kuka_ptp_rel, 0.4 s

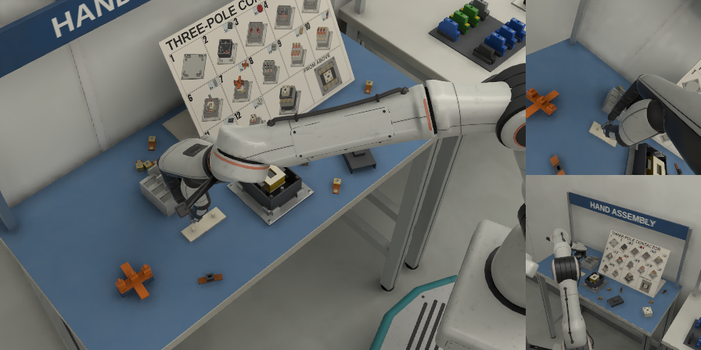R joints -29 19 88 -51 61 49, 683 244 83, 0 0 -100, 94 -34 0, 1, tips 21 50 177, 22 81 179, 9 63 100, -14 58 89, -30 57 80. Torso joints 337. Base. Camera 230 835 1115, 28 -55 -79, -89 -45 0

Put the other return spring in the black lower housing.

PTP_REL {A1 0.39, A2 -1.82, A3 1.44, A4 0.26, A5 0.09, A6 -0.68}
GRIP(0.0)
